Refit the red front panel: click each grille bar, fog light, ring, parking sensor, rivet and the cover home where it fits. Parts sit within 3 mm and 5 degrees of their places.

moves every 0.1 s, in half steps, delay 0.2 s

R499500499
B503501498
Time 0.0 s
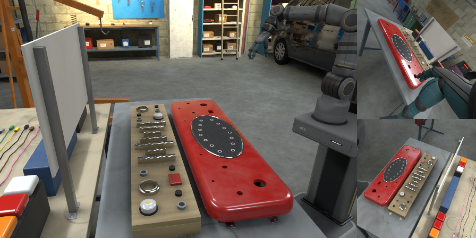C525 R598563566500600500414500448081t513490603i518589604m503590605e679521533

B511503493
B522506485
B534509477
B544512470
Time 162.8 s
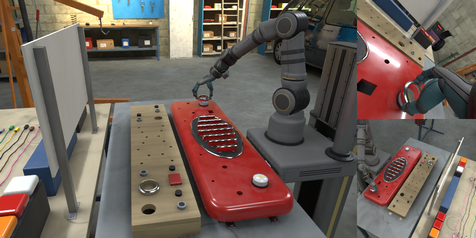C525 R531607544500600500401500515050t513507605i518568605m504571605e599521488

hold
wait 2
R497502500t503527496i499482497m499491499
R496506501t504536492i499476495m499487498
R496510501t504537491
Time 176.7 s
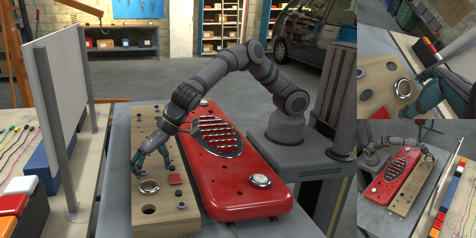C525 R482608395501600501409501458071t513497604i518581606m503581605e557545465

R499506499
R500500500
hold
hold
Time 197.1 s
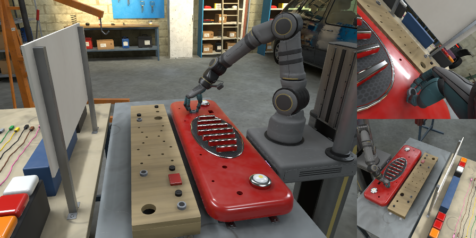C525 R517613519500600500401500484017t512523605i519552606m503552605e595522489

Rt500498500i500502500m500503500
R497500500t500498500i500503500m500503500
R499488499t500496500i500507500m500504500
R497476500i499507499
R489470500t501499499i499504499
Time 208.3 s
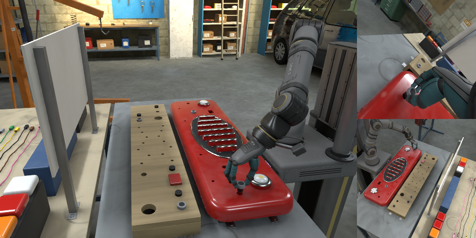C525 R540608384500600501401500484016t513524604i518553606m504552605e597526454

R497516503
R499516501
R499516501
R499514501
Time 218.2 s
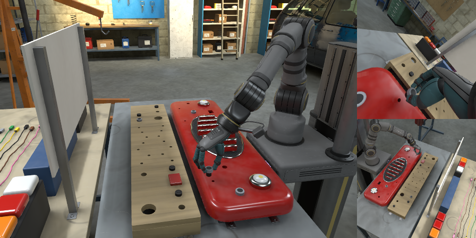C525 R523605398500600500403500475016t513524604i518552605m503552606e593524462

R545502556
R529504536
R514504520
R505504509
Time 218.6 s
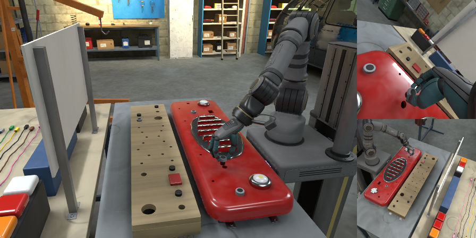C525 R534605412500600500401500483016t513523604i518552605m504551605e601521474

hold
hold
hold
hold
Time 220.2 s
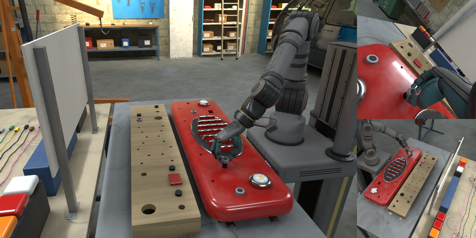C525 R535609413500600501401500483016t513523604i518552605m504551605e601521473

R499514501
R499514501
R499514501
hold
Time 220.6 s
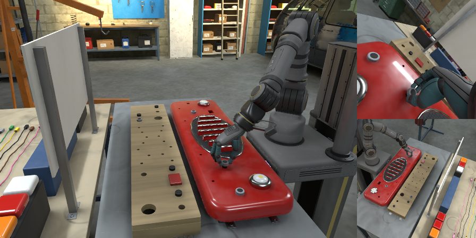C525 R535612413500600500401500483016t513523604i518552605m504551605e600521472

hold
hold
hold
hold
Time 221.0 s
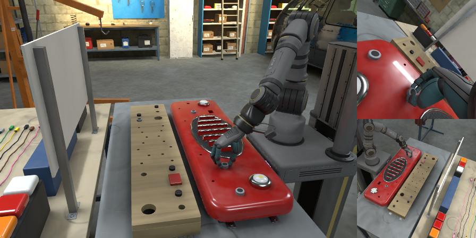C525 R535613413500600501401500483016t513523604i518552605m504551605e600521471

hold
hold
R497500500
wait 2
Rt501512497i500494498m500495498
R497502503t500505499i500498499m500498499
Rt500499500i500501500m500501500
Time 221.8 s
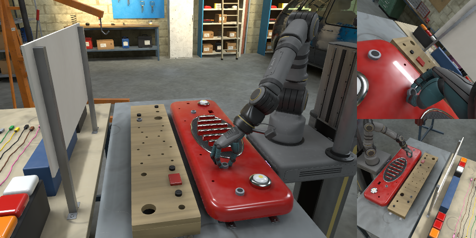C525 R535613413500600501401500483016t513523604i518552605m503551605e599521471

Rt500499500i500501500
Rt500499500i500502500m500502500
R499498501t500498500i500503500m500503500
R499486501t500497500i500504500m500504500
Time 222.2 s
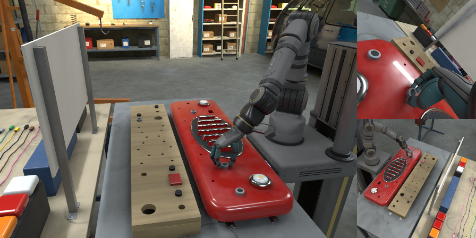C525 R535613413500600500401500483020t513521605i518554605m503553605e599521471

R497474500
R489470500t500499500i500503500m500503500
R479476501t500501500
R470488501t500502500i500501500m500502500
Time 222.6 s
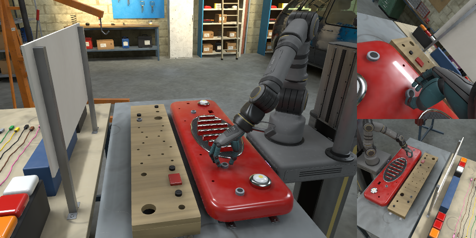C525 R535611413500600500401500483026t513518605i518557605m503556605e600521472

R469502502
R476514501
R486522502
R493522501499500501500
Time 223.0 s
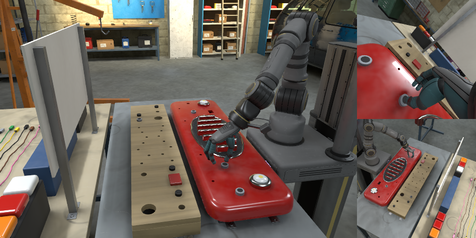C525 R530610413500600501401500483026t513520605i518559605m503558605e599521471

R499522501
hold
hold
R497518503
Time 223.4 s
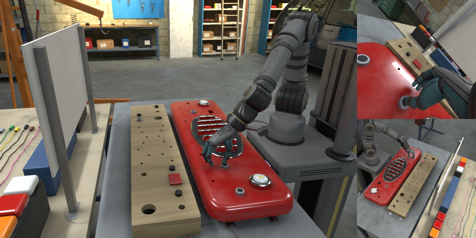C525 R530611413500600500401500483026t513520604i518559605m503559605e598521469

hold
hold
R496500504t501497500i500502500m500503500
R493482510
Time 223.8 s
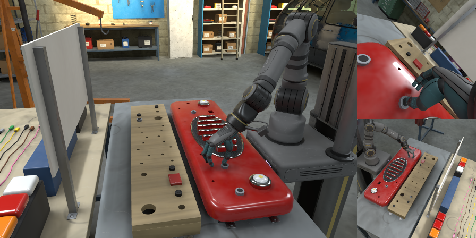C525 R530611413501600499401501483026t512520604i518559605m503559605e598522469

R475464529t501496501i500502500m500502500
R455452557
R434460585500502500500t500499500
R421478603500504500500t499501500
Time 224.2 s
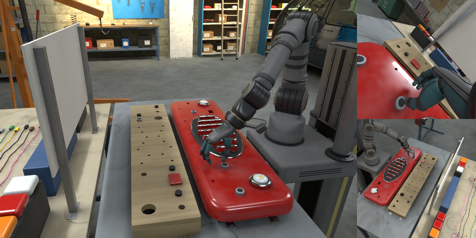C525 R528609415500600500401500483031t513517605i518561605m503561605e599521471

R415490611500506500500
R412496614500506500500
R412498614500508500500
R411500615500510500500
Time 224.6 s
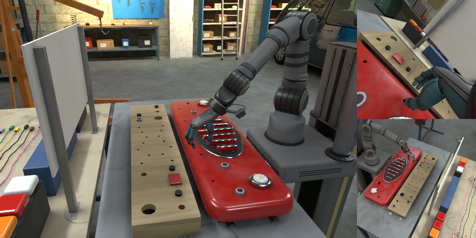C525 R514605433500600500401500486031t512517605i518561605m503561605e599521475

R411500615501512501500
R411500615501512501500
R412498614501512501500
R411500615499512501500
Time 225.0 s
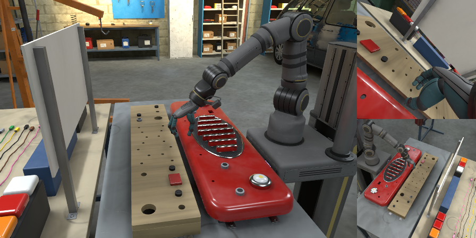C525 R501605451501600500400501492031t512518605i518561605m503561605e593522474

R411500615499510501500
R411500615499510501500
R412500614501510501500
R412500611501510501500
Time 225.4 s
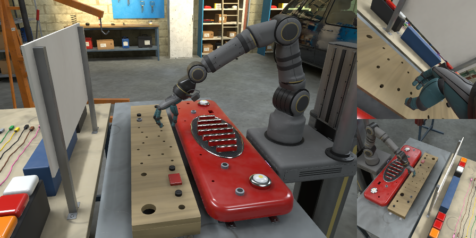C525 R487605469501600499400501498031t512518605i518561605m503561605e583524473

R414500612501508501500
R412500614501506501500
R412502614
R417508610501504501500
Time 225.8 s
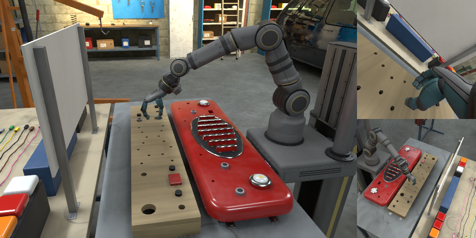C525 R475605485501600500400501502031t512518605i518561605m503561605e574528475

R428524593499502501500
R444538575
R465544547
R481538526
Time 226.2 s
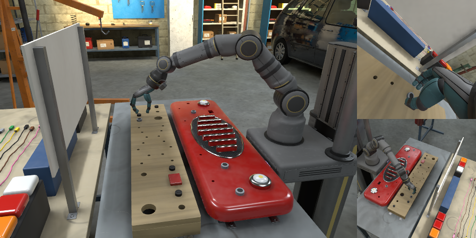C525 R461607503501600500400501504031t512518605i518561605m503561605e559540484

R491524508
hold
R499504501
hold
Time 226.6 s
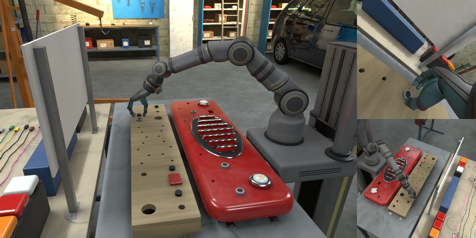C525 R458612506500600499400500504031t512518605i518561605m503561605e556543486

hold
hold
R500500500
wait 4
R503500500
hold
hold
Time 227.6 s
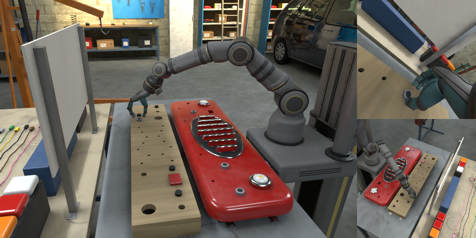C525 R458613506500600500400500504031t512518605i518561605m503561605e556543486

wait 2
R501510499
R501520499
R501528499
R500526500
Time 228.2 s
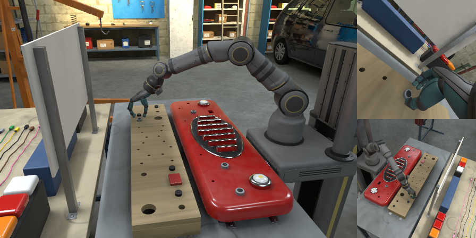C525 R459613506500600500400500504031t512518605i518561605m503561605e556543486

R500518500
hold
hold
Rt500503500i500497500m500498500
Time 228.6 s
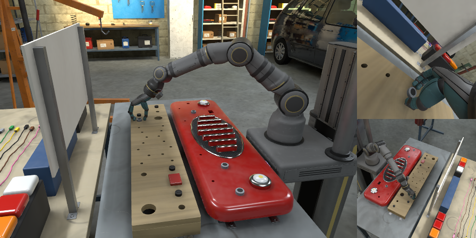C525 R459617506500600500400500504031t512518605i518561605m503561605e556544487

Rt500505500i500495500m500495500
Rt500506500i500495500
R500504500t500506500i500495500m500495500
Rt500507499i500495500m500495500
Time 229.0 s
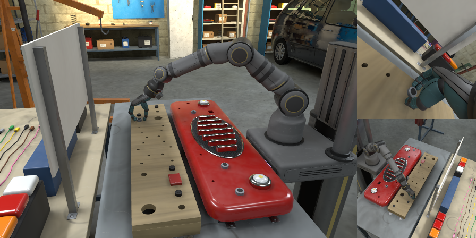C525 R459617506500600500400500504026t512519605i518558605m503558605e556544487

Rt500507499i500494500m500495500
Ri500500499m501500500
Rt500503499i500497499m500499499
Rt501508498i499494498m500498499
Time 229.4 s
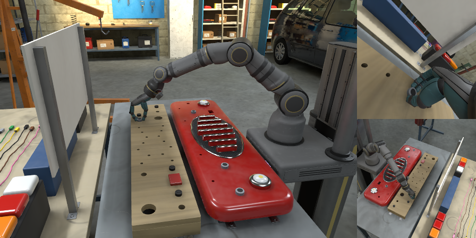C525 R459617506500600500400500504018t512524605i518555605m504554605e556544487

Rt501512496i499490497m500495498
Rt502514496i499490497
hold
hold
R500492500t501513496
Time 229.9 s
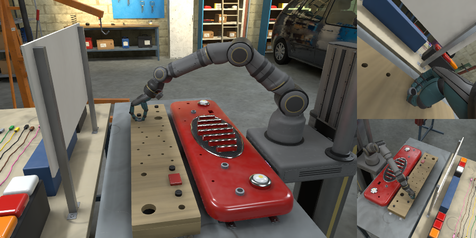C525 R459617506500600500400500504016t513524604i518553605m503553605e556544487

R500480500
R500466500
R503456500
R510450507
R522448518
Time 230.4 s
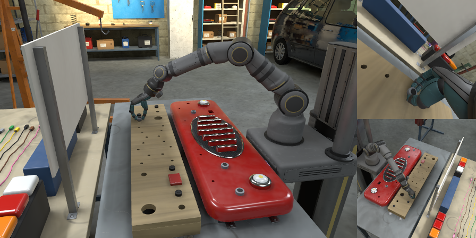C525 R459615506500600500400500504016t513525604i518553605m503553605e556543486

R547458541500498500500
R574470560500494500500
R596482577500490500500
R607492586500486500500
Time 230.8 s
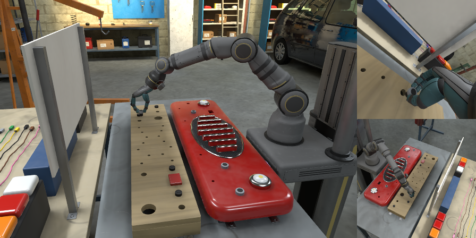C525 R462607508500600500400500504016t513525604i518553605m503553605e560539487

R611496590501482499500
R611500590501480499500
R611500590501480499500
R611500590499480499500
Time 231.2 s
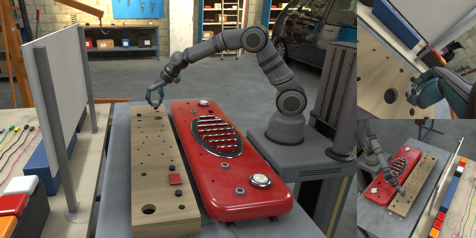C525 R480605523500600500400500496016t513525604i518553605m503553605e573531494

R611498590499484499500
R608498588499488499500
R600500579
R585500569
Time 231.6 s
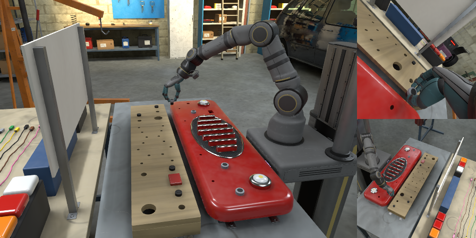C525 R498605537500600500401500486016t513525604i518553605m503553605e581529499

R561502550
R540504534
hold
R510504507
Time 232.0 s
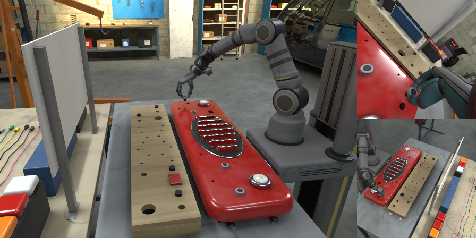C525 R511605547500600500401500484016t513525604i518553605m503553605e585528501

hold
hold
hold
hold
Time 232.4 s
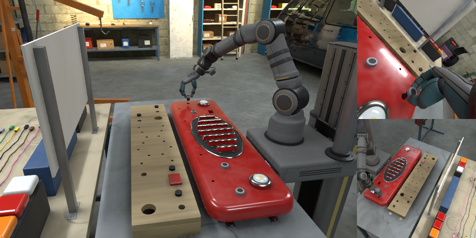C525 R513606549500600500401500484016t513525604i518553605m503553605e585528502

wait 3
R499504501
R499510501
R499514501
R497516500
R499516499
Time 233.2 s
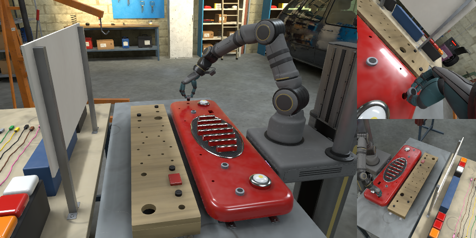C525 R513606549500600500401500484016t513525604i518553605m503553605e585528502

R499516499
R500514500
R500514500
R499514501
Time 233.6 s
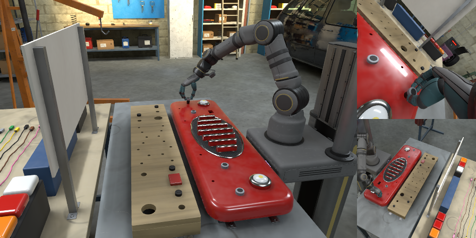C525 R513609549500600500401500484016t513525604i518553605m503553605e584529503

R499516501
R499516501
R500514500
hold
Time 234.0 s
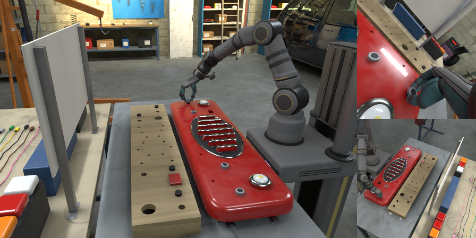C525 R513612549500600500401500484016t513525604i518553605m503553605e583529504

Rt500512496i500490497
R499500499
hold
hold
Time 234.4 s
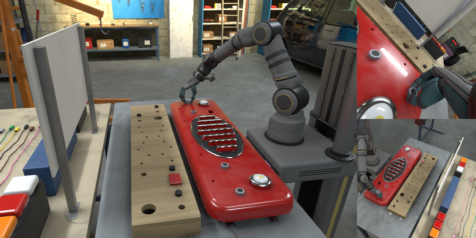C525 R513613549500600500401500484016t512525604i518553605m503553605e583530504

hold
R500502500t501510498i499493498
Rt501504499i500497499m500499499
Rt500499500i500501500m500501500
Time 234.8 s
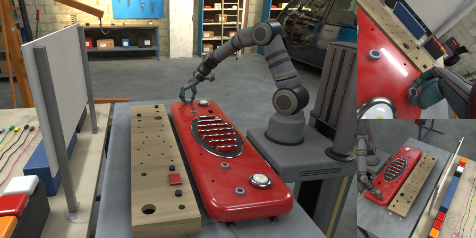C525 R513613549500600500401500484016t511524604i518553605m503553605e583530504

Rt500499500
Rt500499500i500502500m500502500
R499500499t500498500i500502500m500503500
R497488500i500502500
R497474500i500502500
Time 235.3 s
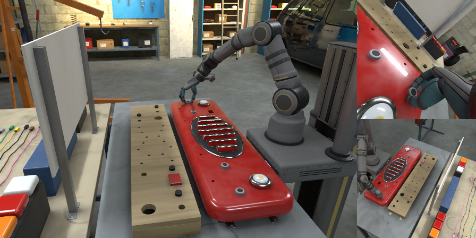C525 R513614549500600500401500484020t511522604i518555605m503555605e583530504

R489468500t501500500i500502500
R477474499t501500500m500501500
R469490499i499501500
R466504499t501499500
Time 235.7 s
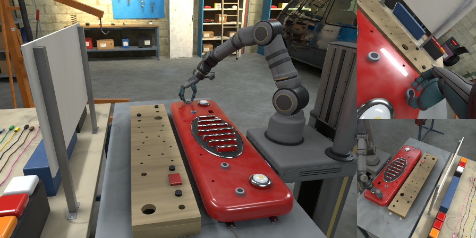C525 R512610549500600500401500484024t512521604i518557605m503557605e583529503

R475514499
R486520500
R494522500
R497520500
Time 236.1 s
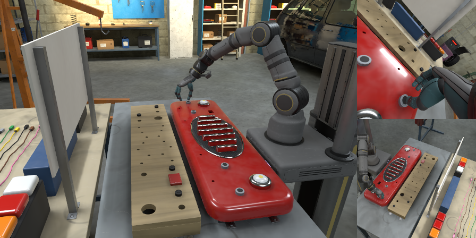C525 R508611549500600500401500484025t512520604i518558605m503558605e581531504

R499520499
Rt500500501
hold
hold
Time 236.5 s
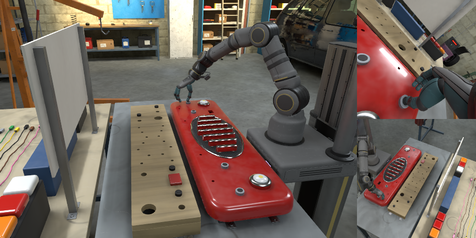C525 R507612549500600500401500484025t513520604i517558605m503558605e580531505

hold
R496502498t500498501i500501500m500501500
R490488498
R459480495500510503500t500497501
R428476491500520503500
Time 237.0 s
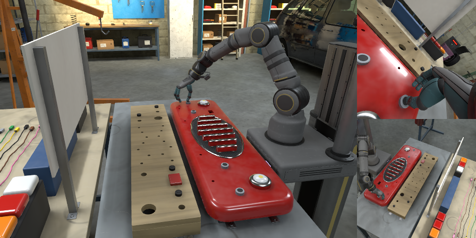C525 R507611549501600500401501484026t512520605i518559605m503559605e580531504

R406480488500532503500t501500500
R400490488500540500500t500501499
R397496488501544501500
R397502488501544501500
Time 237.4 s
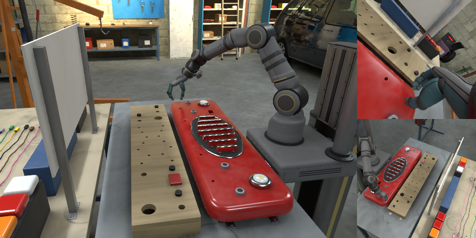C525 R497608548500600500400500495028t513519605i518559605m503559605e577532503

R400508488501536501500
R410514489501524501500
R434522491
R459524495
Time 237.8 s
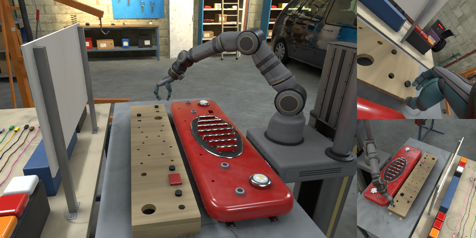C525 R479609546500600500402500519027t513519604i518559605m503559605e566538500

R482518498
R494510500
hold
hold
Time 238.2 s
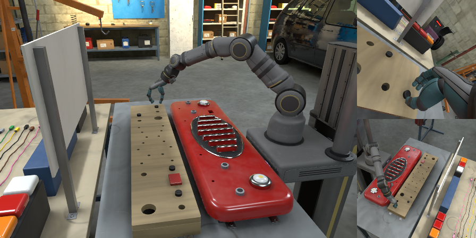C525 R474612545500600500402500521027t513519604i518559605m503559605e562542500

hold
R500500500
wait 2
R500512500
R501522499500502500500
R501530499
R500528500
